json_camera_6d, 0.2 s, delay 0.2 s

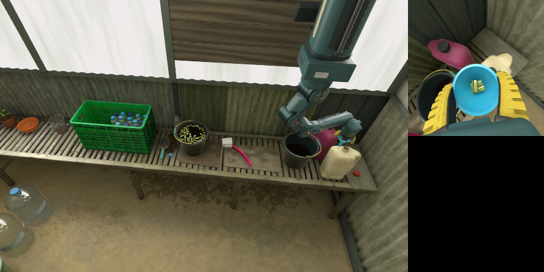R 904 15 1556, 31 28 91, 81 42 -41, 76. Base. Camera 1520, 0 -69 -72
{"arm": {"position": [0.904, 0.015, 1.556], "rotation": [0.498, -0.862, 0.091, 0.809, 0.425, -0.406], "gripper": 0.076}, "base": [0.000, 0.000, 0.000]}

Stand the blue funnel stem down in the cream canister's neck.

{"arm": {"position": [0.944, 0.022, 1.563], "rotation": [0.507, -0.856, 0.098, 0.809, 0.434, -0.395], "gripper": 0.063}, "base": [0.000, 0.000, 0.000]}
